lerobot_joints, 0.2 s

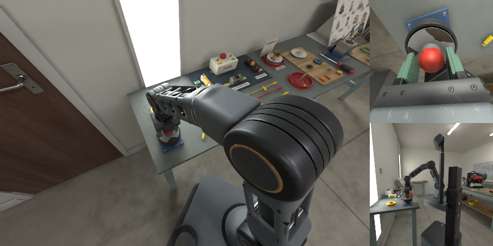R joints -66 21 106 0 54 -163, 237 399 101, 0 -1 -100, 75 -66 0, 52. Torso joints 417. Base. Head 27 58. Camera 1 199 631, 47 24 -85, 46 -89 0
{"j1.pos": -66.1, "j2.pos": 21.0, "j3.pos": 105.6, "j4.pos": 0.1, "j5.pos": 54.0, "j6.pos": -162.6, "grip.pos": 56, "t1.pos": 417.4, "forward.pos": 0.0, "left.pos": 0.0, "turn_left.pos": 0.0, "pan.pos": 27.4, "tilt.pos": 58.0}

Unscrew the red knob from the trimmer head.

{"j1.pos": -65.9, "j2.pos": 20.6, "j3.pos": 105.9, "j4.pos": 0.1, "j5.pos": 53.5, "j6.pos": -145.7, "grip.pos": 56, "t1.pos": 417.4, "forward.pos": 0.0, "left.pos": 0.0, "turn_left.pos": 0.0, "pan.pos": 27.4, "tilt.pos": 57.9}
